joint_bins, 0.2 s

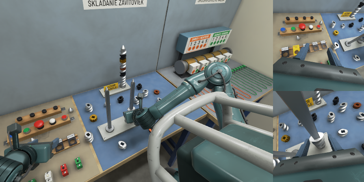R joints 126 18 -122 120 -118 74 117, 493 -78 82, 74 -13 -65, -17 -99 1, 62. L joints 149 88 -133 130 -97 56 25, 452 296 144, 70 -28 -66, -37 -93 0, 62. Torso joints 209. Base. Camera 61 175 651, 65 -41 -64, -48 -87 7

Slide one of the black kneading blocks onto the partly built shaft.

134 133 134 143 132 132 130 144 128 128 128 128 128 128 128 143 128 128 128 128
